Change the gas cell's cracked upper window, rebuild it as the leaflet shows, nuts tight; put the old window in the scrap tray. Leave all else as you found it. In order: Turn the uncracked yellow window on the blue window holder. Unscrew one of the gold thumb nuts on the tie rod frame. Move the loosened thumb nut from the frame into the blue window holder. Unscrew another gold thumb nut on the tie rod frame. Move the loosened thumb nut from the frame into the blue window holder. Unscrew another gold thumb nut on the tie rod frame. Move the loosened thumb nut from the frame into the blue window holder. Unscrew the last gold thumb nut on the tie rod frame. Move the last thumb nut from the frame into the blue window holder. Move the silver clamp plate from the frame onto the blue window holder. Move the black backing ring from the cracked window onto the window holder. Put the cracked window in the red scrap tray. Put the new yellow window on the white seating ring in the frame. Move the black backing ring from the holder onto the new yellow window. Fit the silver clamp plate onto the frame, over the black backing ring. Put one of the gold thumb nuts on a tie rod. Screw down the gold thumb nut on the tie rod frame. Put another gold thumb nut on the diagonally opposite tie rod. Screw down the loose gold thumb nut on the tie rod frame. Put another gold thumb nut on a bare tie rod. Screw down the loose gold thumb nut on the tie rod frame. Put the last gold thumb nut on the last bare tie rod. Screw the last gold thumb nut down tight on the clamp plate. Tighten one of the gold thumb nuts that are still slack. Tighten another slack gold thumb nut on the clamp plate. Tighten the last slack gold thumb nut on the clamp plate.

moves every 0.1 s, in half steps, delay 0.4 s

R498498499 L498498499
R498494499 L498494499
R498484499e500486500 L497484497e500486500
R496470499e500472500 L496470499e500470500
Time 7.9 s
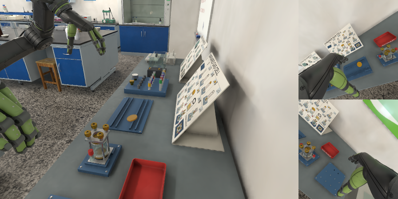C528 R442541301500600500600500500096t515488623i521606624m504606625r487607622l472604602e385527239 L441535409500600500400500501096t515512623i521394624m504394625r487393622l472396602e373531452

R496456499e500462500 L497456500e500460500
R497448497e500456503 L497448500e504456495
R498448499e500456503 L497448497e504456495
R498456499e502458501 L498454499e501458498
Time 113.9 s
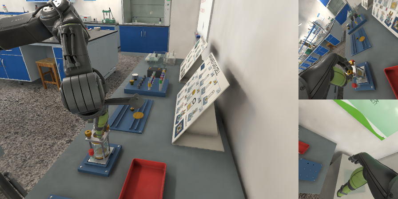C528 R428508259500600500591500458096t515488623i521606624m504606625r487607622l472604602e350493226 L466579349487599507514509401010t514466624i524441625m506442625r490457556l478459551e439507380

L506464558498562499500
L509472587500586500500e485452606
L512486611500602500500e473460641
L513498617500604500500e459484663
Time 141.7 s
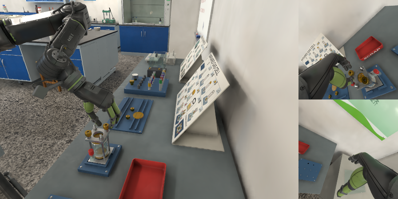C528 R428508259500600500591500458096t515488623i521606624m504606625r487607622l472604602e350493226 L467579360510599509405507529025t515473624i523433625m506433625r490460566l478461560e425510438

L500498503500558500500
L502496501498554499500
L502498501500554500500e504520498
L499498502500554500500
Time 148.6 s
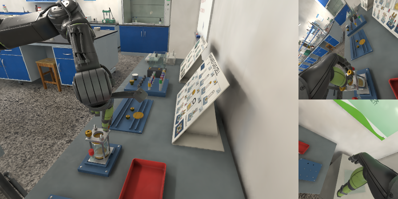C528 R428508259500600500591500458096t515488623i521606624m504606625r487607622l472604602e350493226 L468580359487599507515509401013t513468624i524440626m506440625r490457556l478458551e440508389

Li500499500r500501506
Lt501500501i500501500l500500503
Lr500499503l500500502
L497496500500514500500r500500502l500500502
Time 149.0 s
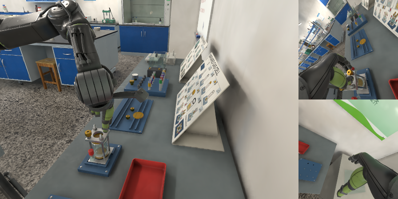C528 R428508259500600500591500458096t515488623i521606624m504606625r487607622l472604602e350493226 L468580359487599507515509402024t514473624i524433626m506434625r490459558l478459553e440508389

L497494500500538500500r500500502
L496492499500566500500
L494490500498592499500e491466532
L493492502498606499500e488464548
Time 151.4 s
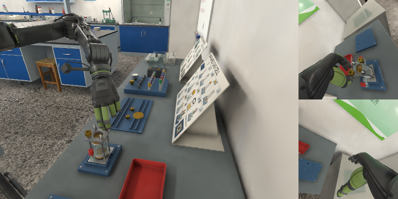C528 R428508259500600500591500458096t515488623i521606624m504606625r487607622l472604602e350493226 L468579360511599493486508599025t515473625i524433625m506433625r490460566l479460559e419520446

L500498497500610500500
L500498497500612500500e558500384
L500500497501612498500
L500498497503610497500
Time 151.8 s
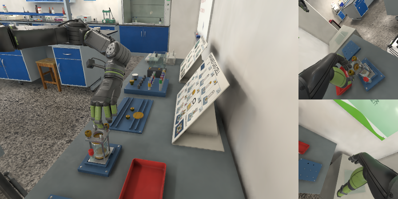C528 R428508259500600500591500458096t515488623i521606624m504606625r487607622l472604602e350493226 L468579360505599486548510587025t515473625i524433625m506433625r490460566l479460559e429524434

L498502499504602498500e523496393
Re502500501 L498504499503594497500e514472407
L499502502503576497500t500494500i500505500m500504500e509458426
L499498502503550497500
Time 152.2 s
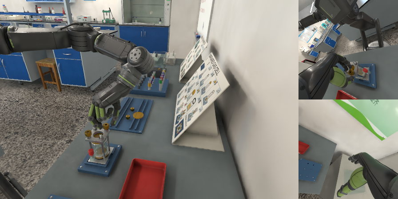C528 R428508259500600500591500458096t515488623i521606624m504606625r487607622l472604602e350493226 L468579359495599485594510532025t515473625i524433625m506433625r490460566l479460559e437525416

L499498502501528498500t500494500i500506500m500505500e501484472
Lt500494500i500506500m500505500
Lt500499499i500506499
Lt500500499i500501499m500505500
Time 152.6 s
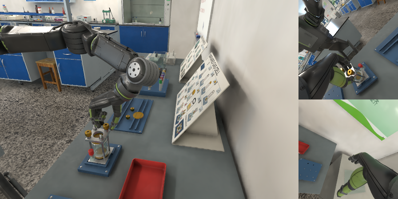C528 R428508259500600500591500458096t515488623i521606624m504606625r487607622l472604602e350493226 L468580359487599492592509461020t515470625i524436626m506435625r490460566l479460559e441519396

Lt501494498i499504499m500501499
L499498502501488498500t501486496i498506498m500503498r500500498l500500499
L497498503501466498500t502481494i498509497m500505497r500500497l500500497
L496498505500438500500t502485496i499508498m500505498l501500497
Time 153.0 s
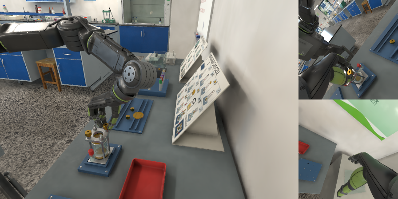C528 R428508259500600500591500458096t515488623i521606624m504606625r487607622l472604602e350493226 L468580359486599493588509454013t515468625i525440626m506439625r490460566l479460559e441518394

L496498505500410500500r500500497e492508567
L496496505500394500500r500500497l501499498
L493496505500390500500t504484495i497509497m500506497l500500498e475498605
L492498503499390502500t504483494i497510496m500508497r500500497l500500498e460492614
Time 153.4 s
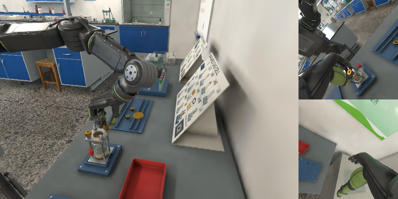C528 R428508259500600500591500458096t515488623i521606624m504606625r487607622l472604602e350493226 L468580359489599492595509471011t514465624i524440626m506440625r490460563l478460557e441519399

L493498502498388499500t505482494i497511496l500500498e450488613
L494496500498388499500r500499497l500499498
L494496500498392499500l500499498
L494498500498402499500e447490570
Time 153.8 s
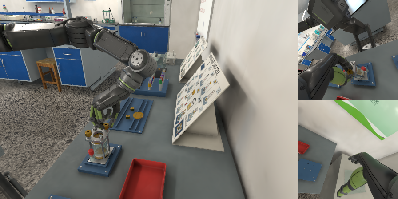C528 R428508259500600500591500458096t515488623i521606624m504606625r487607622l472604602e350493226 L468580360497599487588509546010t513465624i524440626m506440625r490460560l479460555e435518422

L496498499498420499500r499499499l500499499
L496498499500434500500
L496498499500440500500t504483494i498511496r499499499l500499499
L496498499498444499500t504485495i498510496m499506497r500499499
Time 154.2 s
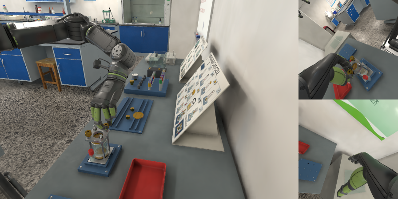C528 R428508259500600500591500458096t515488623i521606624m504606625r487607622l472604602e350493226 L468580360507599489535508593010t514465624i524440626m506440625r491459557l479459552e425517438

L496498499498446499500t504486496i498509497m499505498e491504511
L495498496500448500500t504485495i498510497m500506497e496518510
L497498497500446500500t503487496i498509497m500505498r500499500e504520498
L497498497500440500500t504484495i498510497m500506497e511524491
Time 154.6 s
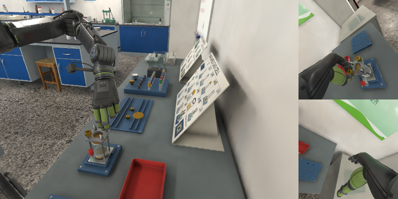C528 R428508259500600500591500458096t515488623i521606624m504606625r487607622l472604602e350494227 L467580360512599495477508597010t515465624i524440626m506440625r490458556l478458551e417514446

L495498496501432498500t504483494i498511496
L498496496501426498500t504482494m500507497
L500496494500414500500
L501498496500398500500i497511496
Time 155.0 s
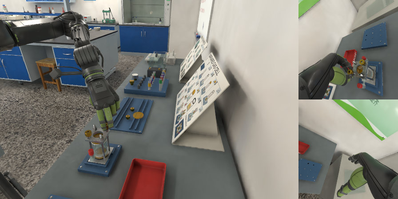C528 R428508259500600500591500458096t515488623i521606624m504606625r487607622l472604602e350493226 L467580360513599499445508583010t515465625i525440626m506440625r490457556l478458551e417516448

L501498496501390498500e569486390
L501498496503388500500
L501496496503388500500
L500498497503388500500e537486387
